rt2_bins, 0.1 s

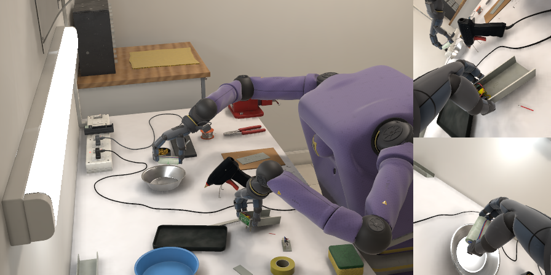R 735 -111 109, 27 19 -94, 96 0 27, 62, tips 16 1 106, 26 78 107, 7 79 107. L 547 198 42, 10 4 -99, -35 94 0, 46, tips 17 -9 106, 26 -71 107, 7 -71 107. Camera 878 1544 883, -15 -91 -39, -98 18 -4

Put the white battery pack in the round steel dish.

0 130 121 117 131 138 129 111 128 128 128 128 128 128 128 128 128 128 128 128 128 128 128 161 128 128 128 128 128 128 128 128 128
